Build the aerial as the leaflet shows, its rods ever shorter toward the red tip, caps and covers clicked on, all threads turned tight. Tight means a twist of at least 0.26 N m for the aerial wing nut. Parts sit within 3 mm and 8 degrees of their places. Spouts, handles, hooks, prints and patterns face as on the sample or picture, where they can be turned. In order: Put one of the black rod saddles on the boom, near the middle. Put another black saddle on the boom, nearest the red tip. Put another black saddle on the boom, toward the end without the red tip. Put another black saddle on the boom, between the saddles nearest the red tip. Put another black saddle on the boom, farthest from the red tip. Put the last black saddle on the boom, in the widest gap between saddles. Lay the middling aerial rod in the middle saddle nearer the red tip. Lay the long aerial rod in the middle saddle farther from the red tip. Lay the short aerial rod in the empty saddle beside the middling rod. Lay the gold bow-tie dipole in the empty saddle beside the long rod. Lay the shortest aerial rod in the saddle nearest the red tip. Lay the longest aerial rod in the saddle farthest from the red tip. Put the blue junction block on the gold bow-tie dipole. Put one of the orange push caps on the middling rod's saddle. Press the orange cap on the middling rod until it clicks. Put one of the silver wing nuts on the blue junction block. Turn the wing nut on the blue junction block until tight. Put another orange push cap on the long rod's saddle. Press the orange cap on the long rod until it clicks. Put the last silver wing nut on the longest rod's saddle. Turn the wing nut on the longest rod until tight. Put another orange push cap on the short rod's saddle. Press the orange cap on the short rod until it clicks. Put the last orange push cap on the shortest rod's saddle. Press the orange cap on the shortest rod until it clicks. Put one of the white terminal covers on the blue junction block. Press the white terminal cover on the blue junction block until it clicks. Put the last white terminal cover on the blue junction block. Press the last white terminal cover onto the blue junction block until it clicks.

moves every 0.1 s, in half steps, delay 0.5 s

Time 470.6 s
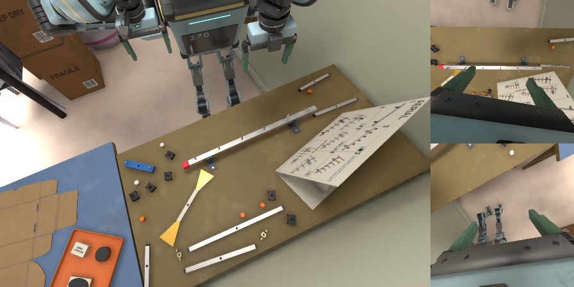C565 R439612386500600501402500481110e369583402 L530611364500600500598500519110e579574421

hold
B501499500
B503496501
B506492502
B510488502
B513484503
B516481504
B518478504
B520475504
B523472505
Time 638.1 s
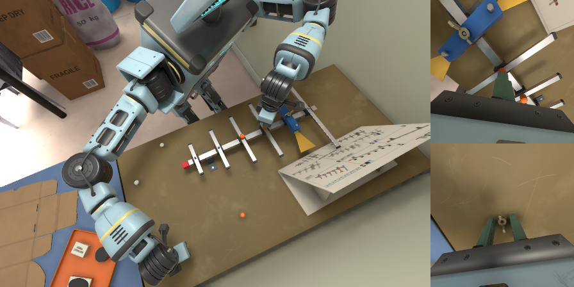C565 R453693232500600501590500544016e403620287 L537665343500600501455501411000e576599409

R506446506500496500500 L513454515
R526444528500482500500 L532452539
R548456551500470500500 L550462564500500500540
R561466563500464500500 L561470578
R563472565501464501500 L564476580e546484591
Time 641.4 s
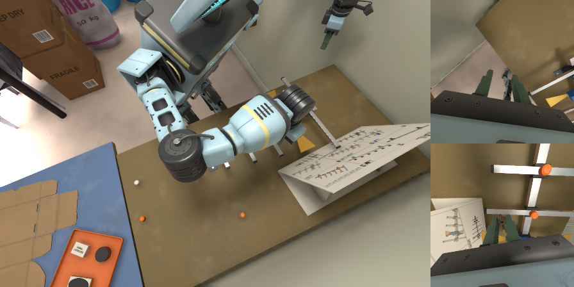C565 R548658329499600501430498571016e480600291 L603648426500600501455500411040e589605501

R567500566500464500500
R565506568500464500500
R561518563501466499500
R557526559500466497500
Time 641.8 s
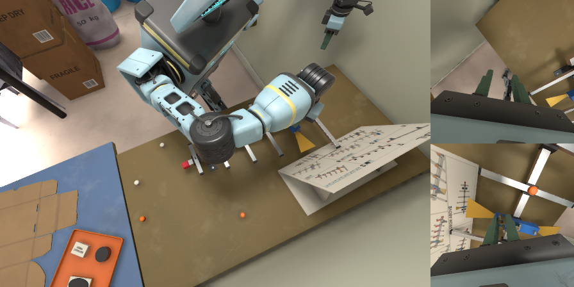C565 R561657342499600501415499552016e496600302 L603648426500600501455500411040e589605500

R541534541500472497500
R523536522499480499500
R510524507500490500500
hold
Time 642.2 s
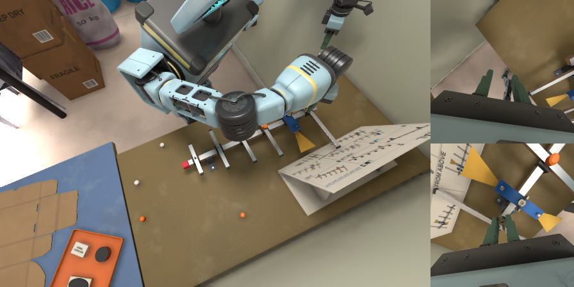C565 R575659357498600501404498527016e510603318 L603648426500600501455500411040e589605500

hold
hold
R500506500
R500512500
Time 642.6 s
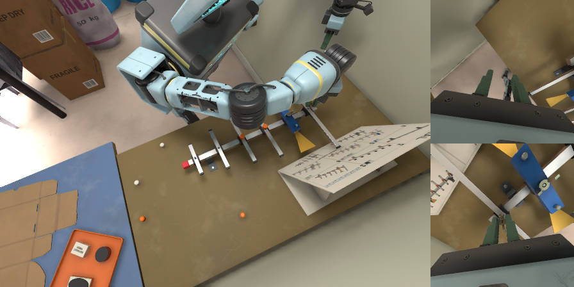C565 R582665363499600501401499512016e515607326 L603648426500600501455500411040e589605500

R499514501
R499512501
R500514500
R500516500
hold
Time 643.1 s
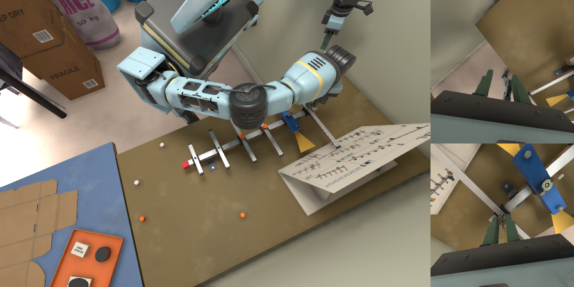C565 R582666363499600501401499512016e515608326 L603648426500600501455500411040e589605500

hold
hold
R500502500500506500500
R500502500500546500500
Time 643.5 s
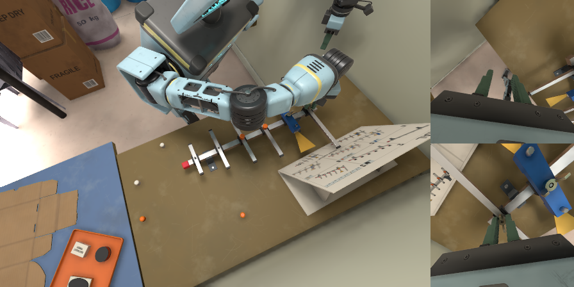C565 R582669363499600501401499512016e515610325 L603648426500600501455500411040e589605500

R500502500500588500500
R500502500500606500500
R500502500500610500500e499484501
R500502500500610500500
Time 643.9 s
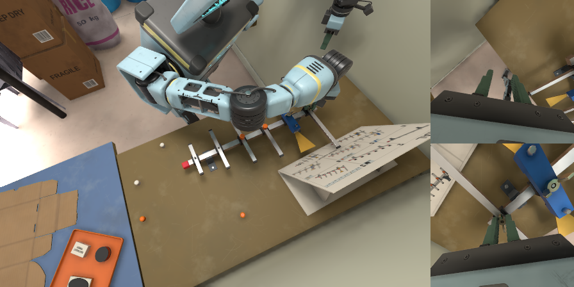C565 R582669363499600501401499514016e515610325 L603648426500600501455500411040e589605500

R500502500500610500500
R500502500500612500500
R500502500500610500500
R501502499500610500500
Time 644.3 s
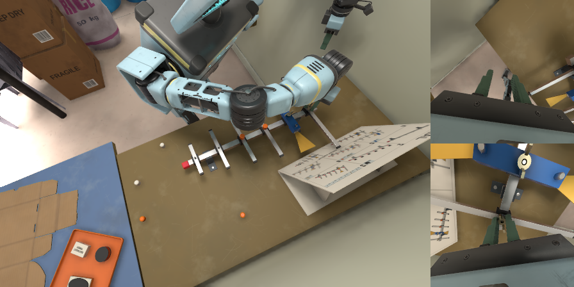C565 R582669363499600501435499576016e515608326 L603648426500600501455500411040e589605500

R501502499500604500500
R501502499500564500500
R501502499500522500500
hold
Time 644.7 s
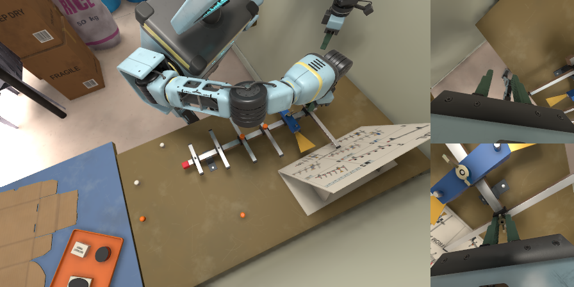C565 R581670363499600501512499599016e515606326 L603648426500600501455500411040e589605500

hold
R500502497500500500516
hold
hold
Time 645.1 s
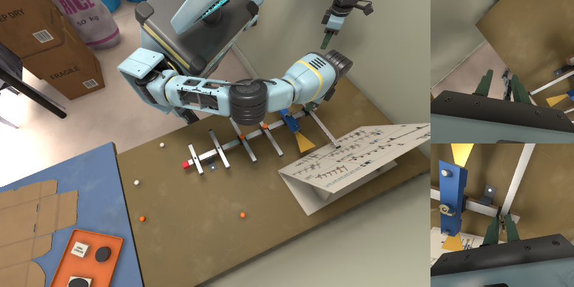C565 R582670363499600501558500581016e515605327 L603648426500600501455500411040e589605500

R500500500
R500486503
R500464503
R494462492
R482480475500498500500
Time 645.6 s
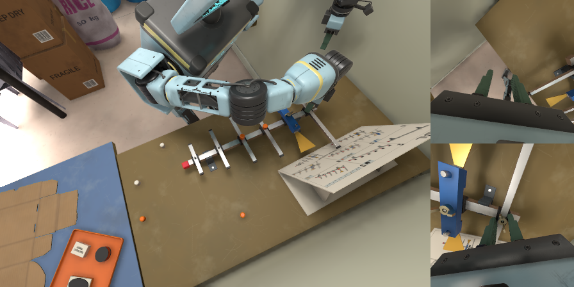C565 R582670363499600501559500581032e515605327 L603648426500600501455500411040e589605500

R481496474
R490502485
hold
hold
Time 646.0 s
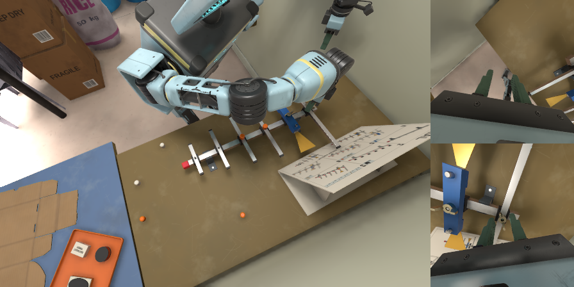C565 R581665363499600501558499581032e514602326 L603648426500600501455500411040e589605500

R500500500500500500468
R500500500 L500500500
hold
hold
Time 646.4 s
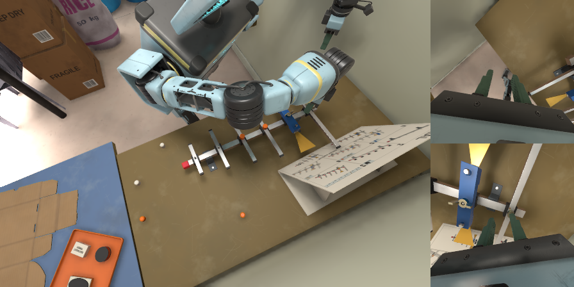C565 R578664359499600501558499582032e512601322 L603648426500600501455500411040e589605500

hold
hold
R500506500
R500516500500498500500
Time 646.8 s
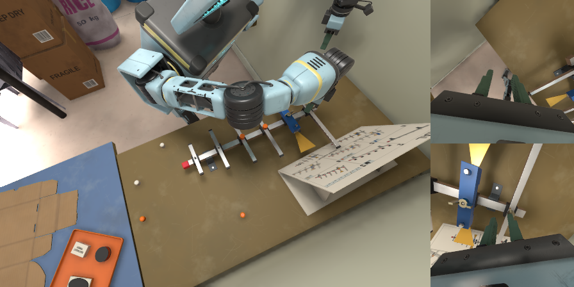C565 R578664359499600501558499582002e512601322 L603648426500600501455500411040e589605501

R493520510
R480510527500498500500
R486502541500498500500
R510498548500498500500
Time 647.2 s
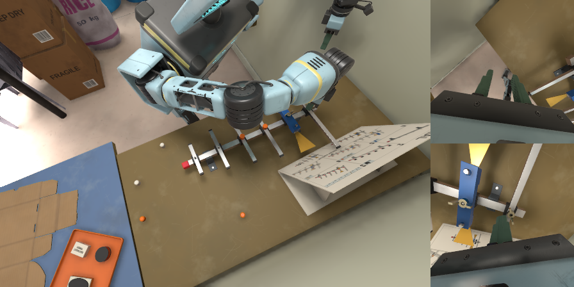C565 R579665359499600501558499582000e512601322 L603648426500600501455500411040e589605501

R535500539
R551502518500498500500
R551502490500498500500
R539500465500496500500
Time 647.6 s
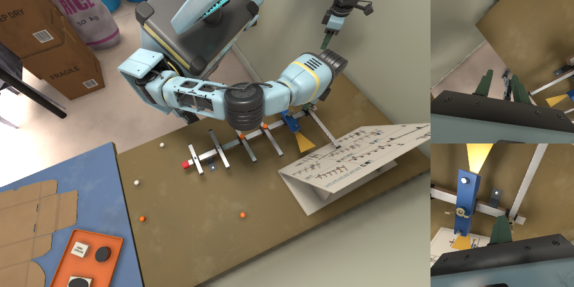C565 R576667364499600501556500583000e512602323 L603648426500600501455500411040e589605501

R517500450
R490500447
R466500457501498499500e473482444
R449500479
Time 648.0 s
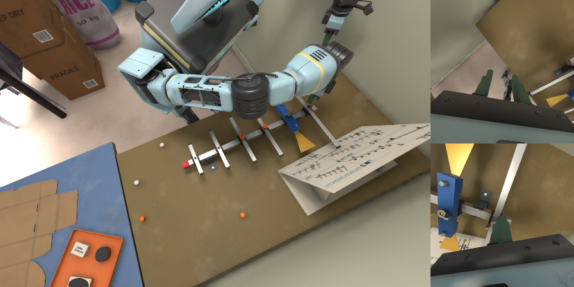C565 R585667368498600501555500583000e518605333 L603648426500600501455500411040e589605501

R448500508500498500500
R458502535499498501500
R482500551499498501500
R509500555500498500500
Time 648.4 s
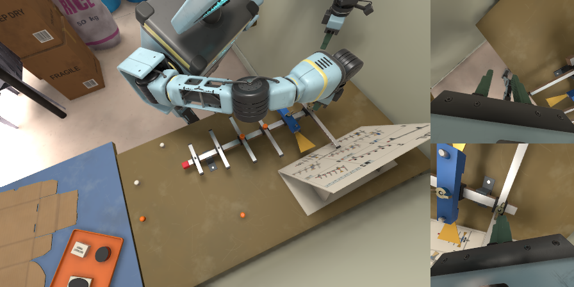C565 R583667357499600502553499585000e515604326 L603648426500600501455500411040e589605501

R532500542500496500500
R549500521
R552500492
R543500466500498500500
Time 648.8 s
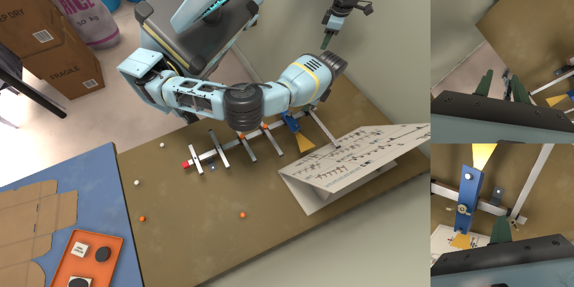C565 R576667363499600501553500585000e512601323 L603648426500600501455500411040e589605501

R520500450
R493502446500498500500
R469502457
R451500476500498500500
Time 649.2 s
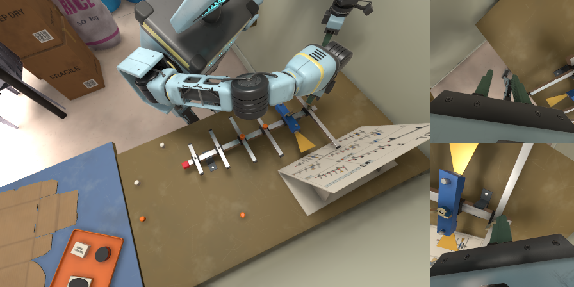C565 R585667368499600501551500586000e517604333 L603648426500600501455500411040e589605501

R448500506
R456500532500498500500
R477500550500496500500
R506500555
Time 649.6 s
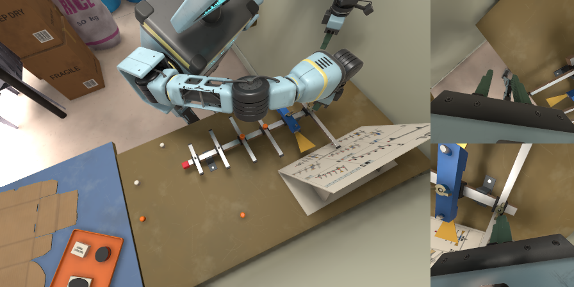C565 R584667358499600501550500587000e515605327 L603648426500600501455500411040e589605501

R529500544
R549500524501498501500
R552500494
R543502469500498500500
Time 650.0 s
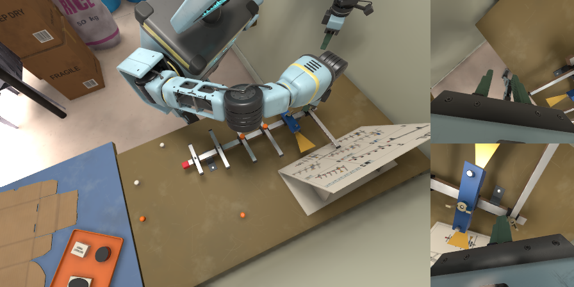C565 R576667363500600501548499588000e512602322 L603648426500600501455500411040e589605501

R524500451
R496500446500496500500
R472500457
R456500480499498499500
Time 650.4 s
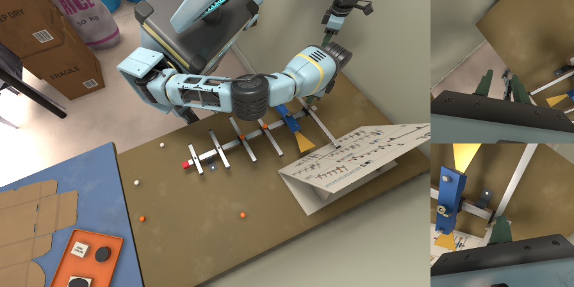C565 R584667368498600501547500588000e517605332 L603648426500600501455500411040e589605501

R459494500
R477482503500498500500
R498480514
R512490528501498501500
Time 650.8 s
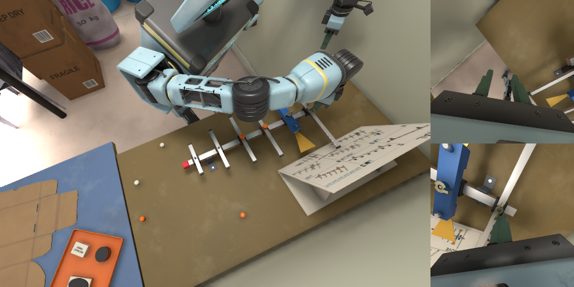C565 R585668358499600501545499589000e515605327 L603648426500600501455500411040e589605501

R515498531500498500540
R509500517500498500540
R502500504500500500540
R499502499500500500529
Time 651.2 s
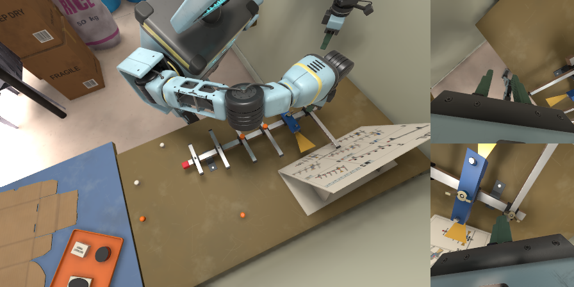C565 R580665359500600501544499590000e512602323 L603648426500600501455500411040e589605501

hold
hold
R501500501500476500500e500496503
R500500500500436500500
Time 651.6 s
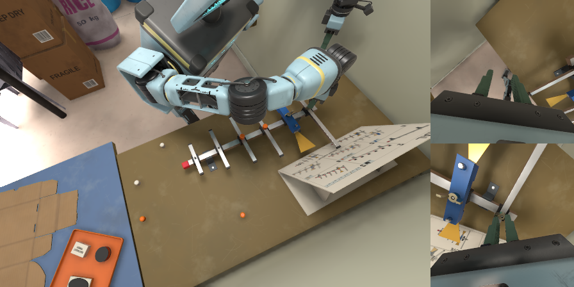C565 R582664363499600501543499590028e514603327 L603648426500600501455500411040e589605501

R500498500500406500500
R500500500500398500500
R500500500500396500500
R500500500500396500500
